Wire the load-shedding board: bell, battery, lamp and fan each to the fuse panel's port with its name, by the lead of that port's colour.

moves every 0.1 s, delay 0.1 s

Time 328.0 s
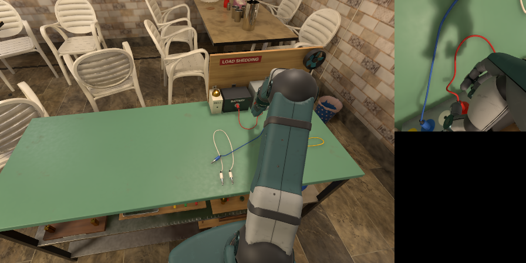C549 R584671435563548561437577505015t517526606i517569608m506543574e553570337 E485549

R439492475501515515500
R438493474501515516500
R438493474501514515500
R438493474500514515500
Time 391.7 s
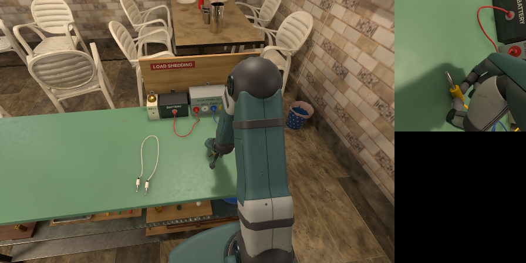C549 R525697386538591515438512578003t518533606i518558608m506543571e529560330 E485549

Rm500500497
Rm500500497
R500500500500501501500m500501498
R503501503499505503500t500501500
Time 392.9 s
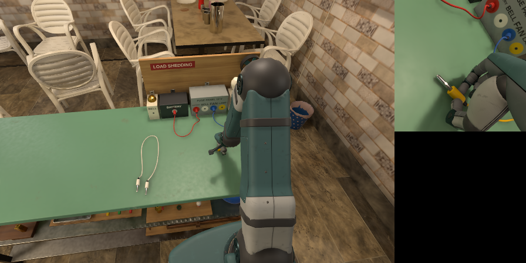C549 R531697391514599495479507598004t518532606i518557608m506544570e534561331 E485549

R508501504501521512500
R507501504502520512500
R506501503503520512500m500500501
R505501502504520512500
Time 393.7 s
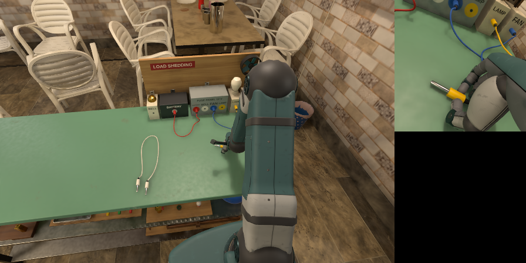C549 R534698393476597508536501593004t518532606i518557608m506544571e538563333 E485549

R500501499510516513500
R500501499510513512500
R500501500509510509500
R500501500505505505500
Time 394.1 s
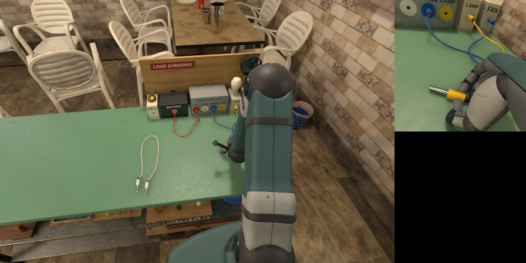C549 R533698394462588529557497582004t518532606i518558608m506544571e539567337 E485549

hold
hold
R500501500500500500500t500502500i501498499
Rt500505498i501494496m500500499
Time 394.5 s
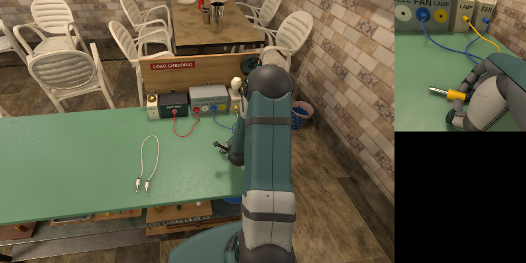C549 R533698394461587531558497581003t518532606i518558608m506544571e539568337 E485549

Rt501510496i502490494m500500497
Rt501512494i502488492
R500497501m500500497
R500491502t501512494m500500497
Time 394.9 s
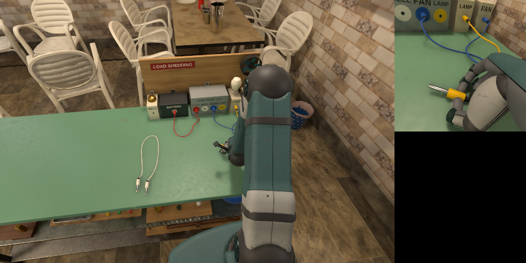C549 R533697394461587531558497581001t517534606i524556607m506544568e539568337 E485549

R500483503500500500500t502511495i497490495m500500497
R500477505499501501500t502507497i495494498m500500497
R502474513496506506500t503505498i496495498m500500497
R503475520492511511500m500501498
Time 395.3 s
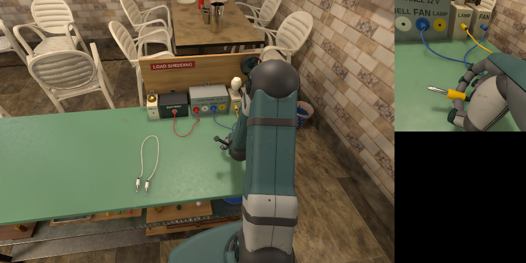C549 R533690396460586531559499581002t517534607i520557608m507544565e539563333 E485549

R504480524490515514500
R505485525489517515500m500501499
R505489526489517514500t501507496i501493496
R505491525489518513500t501509495i501492495
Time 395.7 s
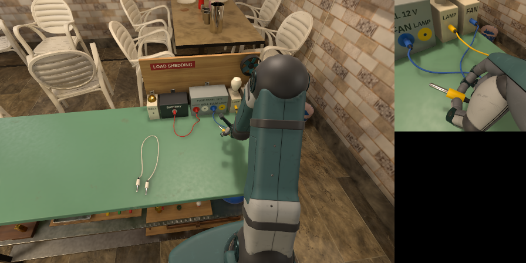C549 R534681407448581529575526561003t518533607i519557608m506545563e539558327 E485549

R505493525488518513500t501510495i501491495
R505494525488519512500t501511494i502490494
R505495525488519511500t501512494i502489494
R504497525489519510500t501513493
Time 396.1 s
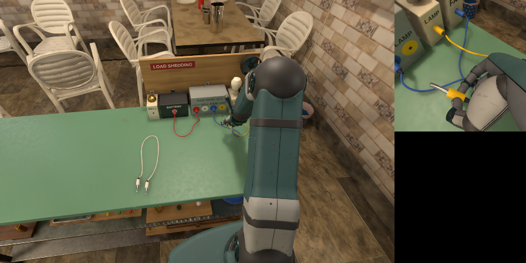C549 R536679417443576530581547536002t518534606i519556607m506545563e539559329 E485549

R503503529491517508500
R502510532492513506500
R500516530495507503500
R499517526
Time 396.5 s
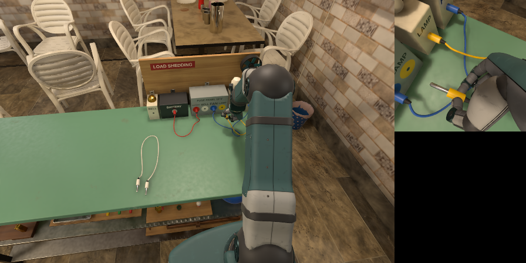C549 R536681429442574532580558511002t518534606i519556607m506545563e539568337 E485549

R499513519
R499509512
R500504505t501511495i502490495
R500501501t501507497i501493497
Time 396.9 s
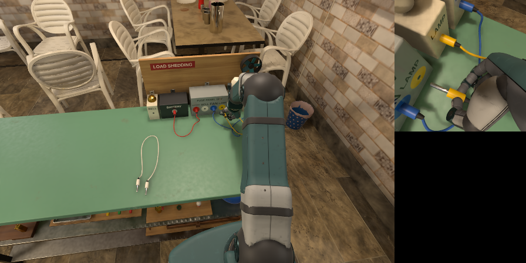C549 R536686436441574532580559510002t518534606i519556607m506545563e539577343 E485549

Rt501505498i501495498
R500500500
R500500501
R499501503499502501500t500506497i501494497
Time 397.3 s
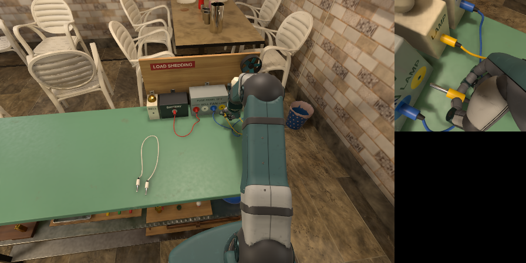C549 R536686437442574533580559510003t519533607i519557608m506545563e539577344 E485549

R499501505498503501500
R499501507498503501500
R499501508
R499500508
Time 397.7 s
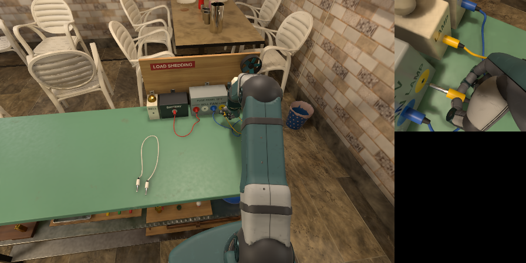C549 R535687439442574533580560506003t518534607i519557608m506545563e539579345 E485549

R499500509
R499500510
R499500509500500500500
R499500505
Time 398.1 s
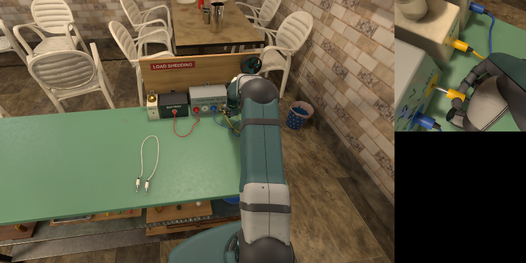C549 R535687443442574533580560506003t518534607i519557608m506545563e539582347 E485549

hold
hold
R500499501t501507496i501493496
R500500502t501511494i502489494m500500501
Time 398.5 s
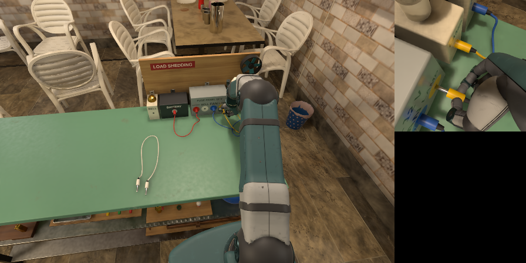C549 R535687444441574533580560506003t518534607i519557608m506545563e539583347 E485549

R500500503t501512493i502488493
R499500505t501513493i502487493
R499499508500500500500t502516492i501485491
R498499511t503518490i501482488m500500499
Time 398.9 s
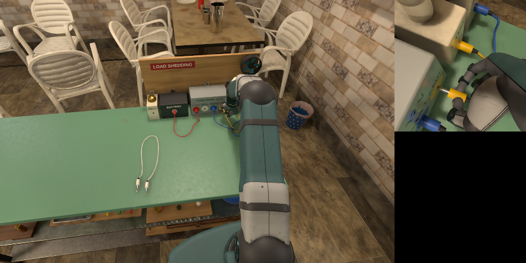C549 R535687446441574533580560506002t516534606i519557608m506545563e539585348 E485549

R498500513t505520488i504481486
R498501513t505522486i505479485
R498499515t506524484i506477483
R498500517t506525483i506476482
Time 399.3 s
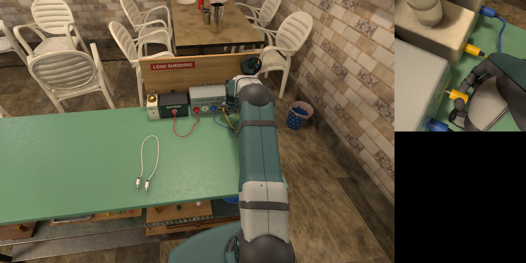C548 R534687449441574533580560506001t515535605i519556608m506545563e538589351 E485549

R498500514
hold
hold
hold
R500500503t503513493i503486492
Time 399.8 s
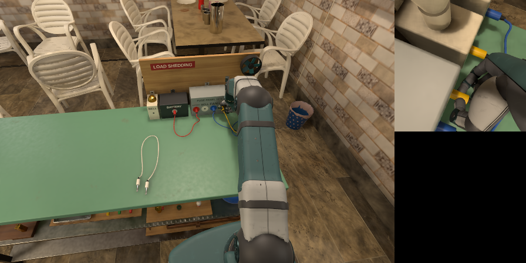C549 R534687451441574533579560505000t514535605i518557608m507545562e538590351 E485549

R500500501t500499500i500499500
R500501501t500498500i500502500
R500501501t500496500i500503500
Rt500491500i499511499m500499503
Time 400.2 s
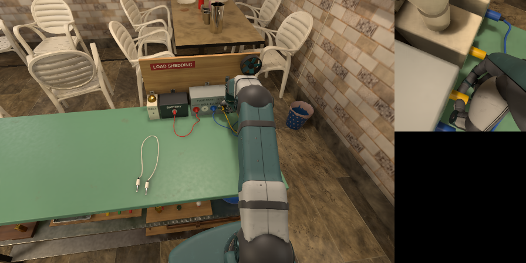C549 R534687451441574533580560506005t514533606i518559608m506545562e538590350 E485549

R500500500t502489501i499512499m500499507
R502497498t503494500i499507499m500499508
R504492497500501500500t502500500m500499507
R507486494t501502500i500499500m500500505
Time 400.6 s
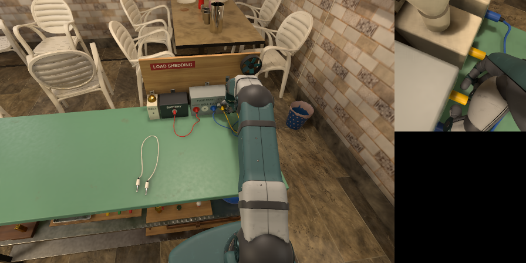C549 R535685450442574533580560506017t516524606i517569607m507543571e539588349 E485549

R508481490500501500500
R507477478
R501476467500497499500
R487481462502486496500m500500501
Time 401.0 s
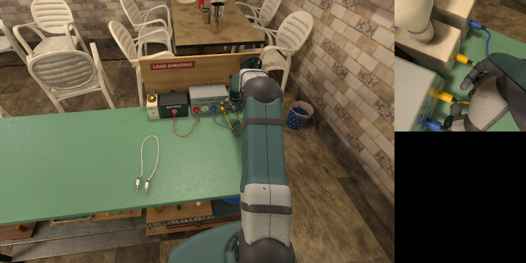C549 R537678443442574534580560505016t517525606i517568607m506544574e540580345 E485549

R474489463503475493500
R466495467504469491500
R464498469505468490500
R463499470505467490500
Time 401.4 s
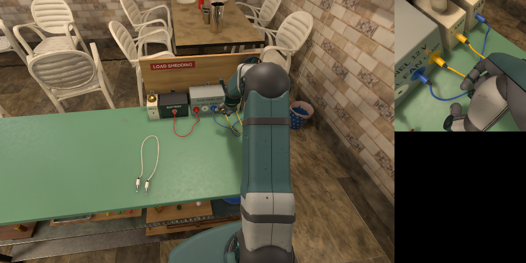C549 R527673428441579517578550537016t517526606i517568607m506544574e536566336 E485549

R462499471505468490500
R462499472505468489500
R462500471505468489500
R462500471506468489500
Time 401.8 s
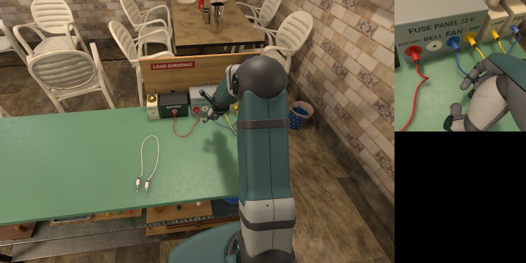C549 R512673414451587497558534574016t517526606i517568607m506544574e531559329 E485549

R462501471506468489500
R462501471506468489500
R462502471507469489500
R462502471508469489500
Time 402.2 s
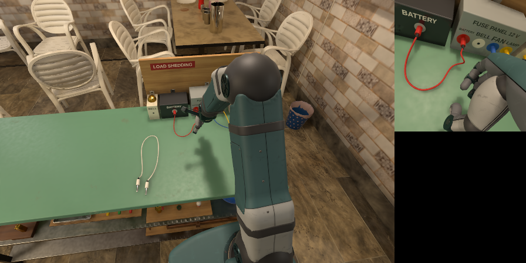C549 R498674402470595487521519596016t517526606i517568607m506544574e525555323 E485549

R462502470508469489500
R463502470508469489500
R463503470508469489500
R463504470509469489500
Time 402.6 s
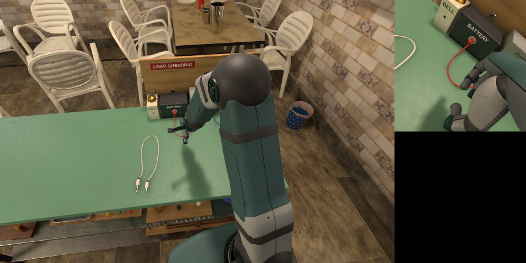C549 R484675389492599491478507597016t517526606i517568607m506544574e519552317 E485549

R464504470510469490500
R465505469510469490500
R465506468510470490500
R465506469511470490500
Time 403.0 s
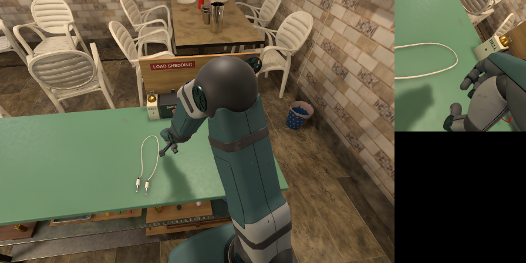C549 R470677377509599506437501578016t517526606i517568607m506544574e512551313 E485549

R465506469512470490500
R466507468512470491500
R467508467513470491500
R467508467514470491500
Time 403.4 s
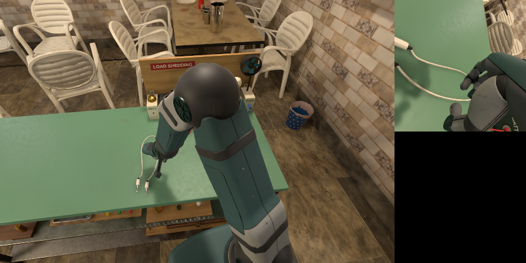C549 R457680365515594530410501543016t517526606i517568607m506544574e505551309 E485549

R467508468514471492500
R469508469514472493500
R472508471514474493500
R478506478511480495500
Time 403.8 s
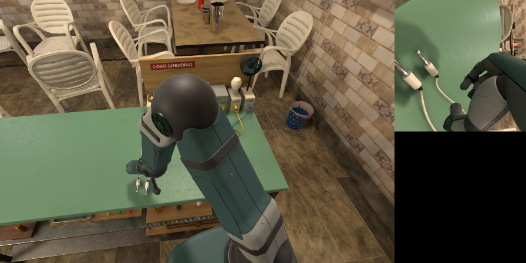C549 R444683354508584554400508503016t517526606i517568607m506544574e497554305 E485549

R485505485507487497500
R492502492503494499500
R497500496501498500500
hold
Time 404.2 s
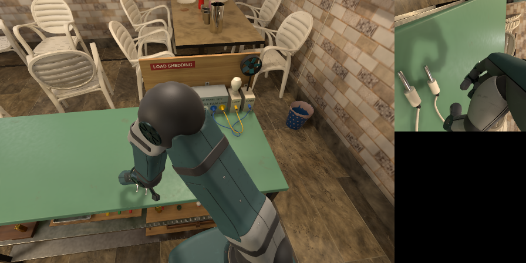C549 R438684349502578563402512487016t517526606i517568607m506544574e492555303 E485549

hold
R500506500t501501500
R500512499t501502499i500498499m500500499
R500517499500499500500t501503500i500497500m499500500
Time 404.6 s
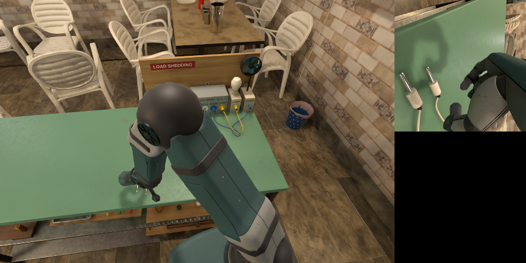C549 R438687348501578563402512487015t517526606i517568607m506544574e490557304 E485549

R500519500t500502500i500498500m500500499
R500518500t500502500i500498500m500500497
R500516500500500500500t500499500i500499500m501500500
R500512499t500501499i500498499m500500499
